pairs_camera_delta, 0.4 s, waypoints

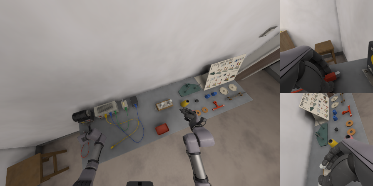R 307 120 664, -53 -48 70, 80 -3 60, 22, tips 15 28 124, 22 66 125, 5 65 125, -11 40 66, -27 38 59. L -495 375 842, -31 17 94, 82 -45 35, 20, tips 15 -30 124, 22 -64 125, 5 -65 125, -11 -40 66, -27 -38 59. Base. Head 0 65. Camera 938, 0 -42 -91

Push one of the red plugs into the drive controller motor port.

R: position x=+1 y=-1 z=+0 rotation rx=-0.4 ry=-0.1 rz=+0.2 grip=-1 thumb thumb_x=+0 thumb_y=-1 thumb_z=+0 index index_x=+0 index_y=+0 index_z=+0 middle middle_x=+0 middle_y=+0 middle_z=+0 ring ring_x=+0 ring_y=+0 ring_z=+0 little little_x=+0 little_y=+0 little_z=-1 | L: position x=-1 y=+1 z=+1 rotation rx=-0.2 ry=-0.4 rz=-0.5 grip=-13 thumb thumb_x=+0 thumb_y=-6 thumb_z=+0 index index_x=-1 index_y=+9 index_z=+0 middle middle_x=+0 middle_y=+8 middle_z=+0 ring ring_x=+0 ring_y=+0 ring_z=+1 little little_x=+0 little_y=+0 little_z=+0 | base forward=+0 left=-1 turn_left=+0.0 | head pan=-0.1 tilt=+0.0
